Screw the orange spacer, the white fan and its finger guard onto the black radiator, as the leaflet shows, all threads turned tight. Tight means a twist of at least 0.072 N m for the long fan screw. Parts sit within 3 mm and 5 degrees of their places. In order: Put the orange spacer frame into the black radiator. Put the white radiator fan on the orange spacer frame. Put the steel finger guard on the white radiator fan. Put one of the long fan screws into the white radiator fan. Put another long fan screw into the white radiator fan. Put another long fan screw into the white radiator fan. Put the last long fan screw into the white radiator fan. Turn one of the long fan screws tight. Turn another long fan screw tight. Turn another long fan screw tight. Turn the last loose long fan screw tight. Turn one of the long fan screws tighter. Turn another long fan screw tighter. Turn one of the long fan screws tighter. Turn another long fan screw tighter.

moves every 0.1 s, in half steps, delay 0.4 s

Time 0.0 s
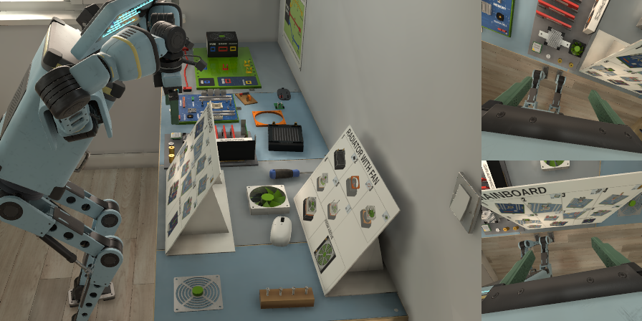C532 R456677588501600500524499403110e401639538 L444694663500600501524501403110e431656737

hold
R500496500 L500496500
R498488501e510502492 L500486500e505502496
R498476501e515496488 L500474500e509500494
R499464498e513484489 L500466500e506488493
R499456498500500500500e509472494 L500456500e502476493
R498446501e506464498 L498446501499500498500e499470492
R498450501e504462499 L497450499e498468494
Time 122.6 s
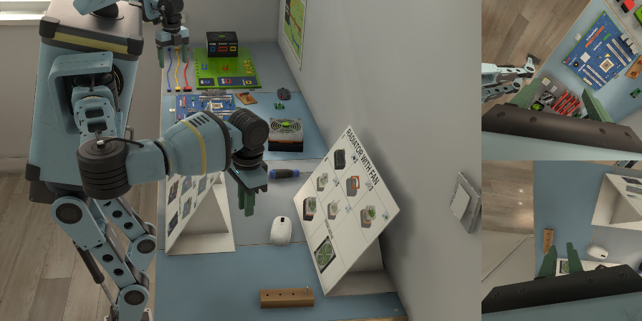C532 R506696503501600500456501590020e437645467 L444696722499600501585500553082e375649753

hold
hold
hold
hold
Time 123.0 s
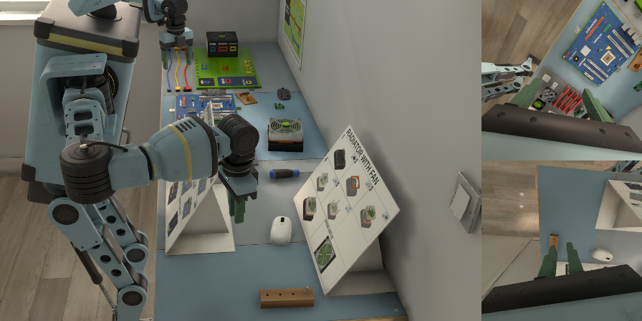C532 R502696498501600499459501591020e432645465 L446696719499600501586500551082e379649752

R503502501
R509510500500494500500
R521522497500484500500
R541540496500472500500
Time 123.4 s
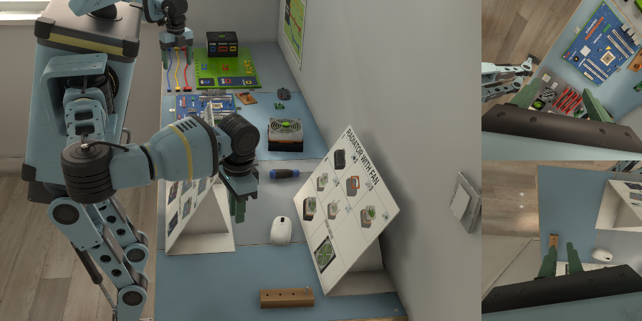C532 R502696498501600499459501591020e432645465 L446696719499600501586500551082e379649752

R559558495500460500500
R572572495499452498500
R578578492501448497500
R579578494501448497500
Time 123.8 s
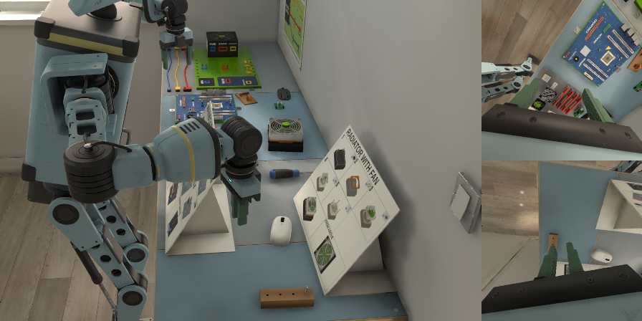C532 R505699498501600499454501589020e434646465 L446696719499600501586500551082e379649752

R579580494499446498500
R580580493499446498500
R579578494499448498500
R574574494499450498500e571532559
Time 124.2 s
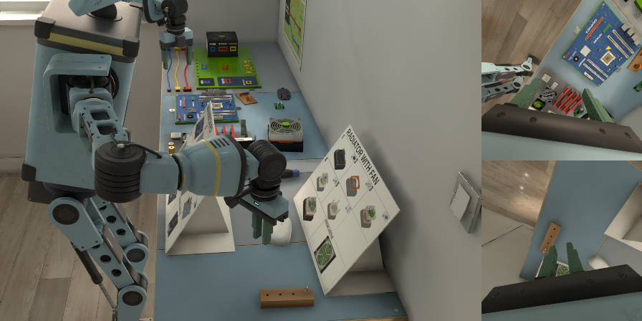C532 R520713497501600500426501568020e447648470 L446696719499600501586500551082e379649752

R564566492499456498500
R543548495499470498500
R520532498499486498500
R506516499
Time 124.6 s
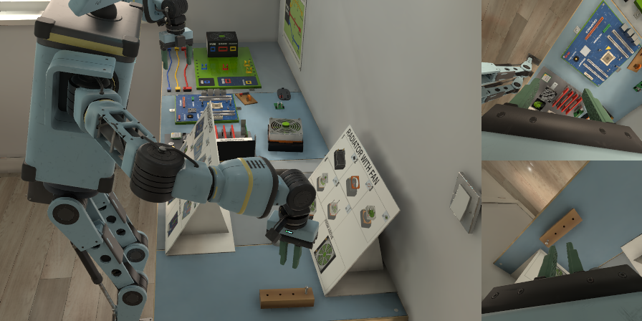C532 R537730496501600500406501534020e463655480 L446696719499600501586500551082e379649752

R502508499
hold
hold
hold
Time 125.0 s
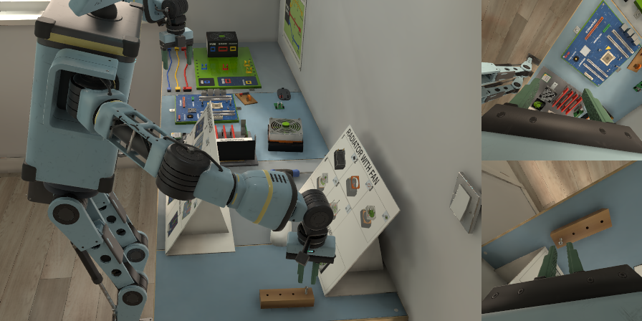C532 R547741496501600500401501511020e473661490 L447696719499600501586500551082e379649752

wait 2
R499508498
R498514496497500499500
R499518498
R502516499
